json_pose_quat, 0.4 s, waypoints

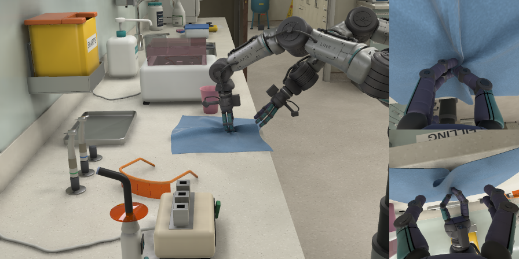R 358 201 43, 45 57 -69, -71 69 11, 70, tips 0 -41 97, 8 40 97, -8 40 97. L 415 255 14, -10 -9 -99, 52 -85 3, 0, tips 0 3 95, 8 -1 96, -8 -2 96. Camera -462 1223 474, 69 -65 -33, -69 -72 -2
{"right": {"position": [0.358, 0.201, 0.043], "rotation": [0.339, -0.339, 0.855, 0.197], "gripper": 0.070, "thumb": [0.000, -0.041, 0.097], "index": [0.008, 0.040, 0.097], "middle": [-0.008, 0.040, 0.097]}, "left": {"position": [0.415, 0.255, 0.014], "rotation": [0.031, 0.961, 0.268, -0.063], "gripper": 0.000, "thumb": [0.000, 0.003, 0.095], "index": [0.008, -0.001, 0.096], "middle": [-0.008, -0.002, 0.096]}}

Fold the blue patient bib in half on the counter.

{"right": {"position": [0.362, 0.204, 0.037], "gripper": 0.068, "thumb": [0.000, -0.039, 0.097]}, "left": {"position": [0.416, 0.255, 0.014], "thumb": [0.000, -0.025, 0.068], "index": [0.008, 0.023, 0.078], "middle": [-0.008, 0.023, 0.077]}}
